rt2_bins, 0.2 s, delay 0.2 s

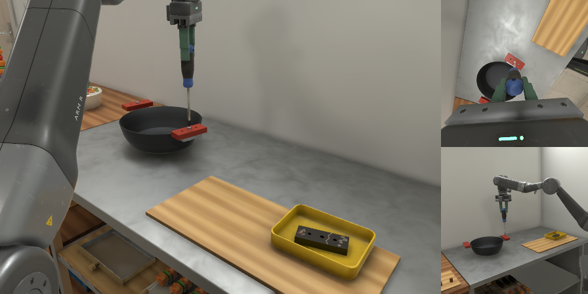R 189 674 1151, 0 0 -100, -18 -98 0, 32. Base. Camera 295 -232 1312, -2 91 -41, 100 3 1

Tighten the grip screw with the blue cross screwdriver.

0 128 128 124 128 128 132 202 128 128 128
